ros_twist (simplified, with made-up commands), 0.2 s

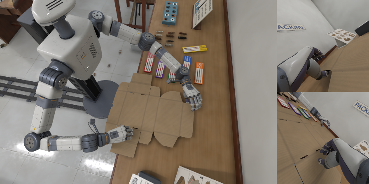R 484 -304 844, 27 25 -93, 69 62 37, 20, tips 15 30 124, 21 65 125, 4 65 125, -12 66 122, -27 68 109. L 793 -24 853, 45 -62 -65, -37 53 -76, 47, tips 15 -16 124, 21 -78 125, 4 -78 125, -12 -78 122, -28 -80 109. Base. Camera 624 -395 1676, -18 38 -90, 93 37 -3

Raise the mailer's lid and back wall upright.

right_twist: {linear: {x: 0.134, y: -0.180, z: -0.013}, angular: {x: -0.22, y: 0.27, z: -0.06}}
right_gripper: {position: 0.016}
right_thumb: {thumb_x: -0.001, thumb_y: 0.011, thumb_z: -0.001}
right_index: {index_x: 0.000, index_y: 0.000, index_z: 0.000}
right_middle: {middle_x: 0.000, middle_y: 0.000, middle_z: 0.000}
right_ring: {ring_x: 0.000, ring_y: -0.007, ring_z: 0.000}
right_little: {little_x: 0.000, little_y: -0.005, little_z: 0.000}
left_twist: {linear: {x: 0.000, y: 0.000, z: 0.000}, angular: {x: 0.00, y: 0.00, z: 0.00}}
left_gripper: {position: 0.047}
left_thumb: {thumb_x: 0.000, thumb_y: 0.000, thumb_z: 0.000}
left_index: {index_x: 0.000, index_y: 0.000, index_z: 0.000}
left_middle: {middle_x: 0.000, middle_y: 0.000, middle_z: 0.000}
left_ring: {ring_x: 0.000, ring_y: 0.000, ring_z: 0.000}
left_little: {little_x: 0.000, little_y: 0.000, little_z: 0.000}
cmd_vel: {linear: {x: 0.000, y: 0.000}, angular: {z: 0.00}}
